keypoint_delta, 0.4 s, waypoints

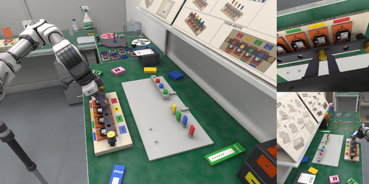R -150 432 521, 33 94 11, -32 0 95, 20. Base. Camera 506, -1 59 80, 100 2 0

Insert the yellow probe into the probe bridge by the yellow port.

R501500500503502486494501514
